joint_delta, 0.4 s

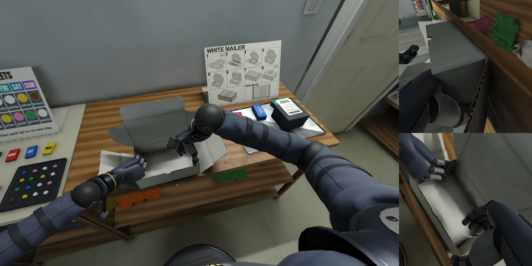R joints 46 31 -57 119 47 -91 41, 437 -57 130, -24 -3 -97, 85 47 -22, 54, tips 15 12 124, 21 81 125, 4 82 125, -13 82 122, -27 83 110. L joints 26 52 -62 109 25 -16 -47, 517 137 38, 85 -4 -52, 8 99 6, 0, tips 16 -39 124, 22 -52 126, 4 -51 123, -13 -49 121, -27 -48 109. Torso joints 728. Base. Head -14 50. Camera 123 -20 635, 62 -16 -77, -24 -97 0

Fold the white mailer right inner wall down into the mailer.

R413670588534612735282500t500500500i500500500m500500500r500499500l500500500 L480492512485476516495500t503468485i497520491m500504497r501504498 B500500500 E500500
